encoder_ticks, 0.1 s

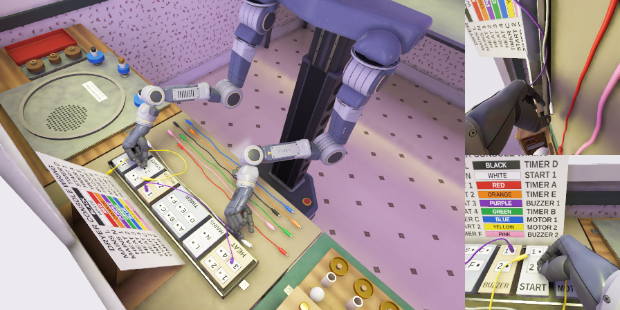R joints -1 29 18 75 23 -66 8, 623 -190 64, 12 57 -81, 96 -27 -4, 0, tips 12 42 124, 17 51 125, 7 46 62, -10 44 55, -22 42 50. L joints -1 10 -27 85 -55 -69 8, 527 215 32, 17 80 -57, -98 19 -3, 11, tips 15 -29 125, 15 -65 126, 7 -44 75, -10 -40 66, -21 -39 59. Torso joints 575. Base. Camera 883 437 920, -47 -41 -78, -71 70 7
2042,2375,2249,2905,2313,1294,2142,0,12,42,124,17,51,125,7,46,62,-10,44,55,-22,42,50,2042,2166,1740,3019,1421,1268,2139,11,15,-29,125,15,-65,126,7,-44,75,-10,-40,66,-21,-39,59,575,0,0,2048

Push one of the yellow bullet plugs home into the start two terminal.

2042,2378,2248,2910,2310,1286,2147,0,15,33,123,17,60,126,7,44,70,-10,43,61,-21,40,56,2042,2166,1740,3019,1421,1268,2139,11,14,-28,124,15,-65,126,7,-44,75,-10,-40,66,-21,-40,59,575,0,0,2048
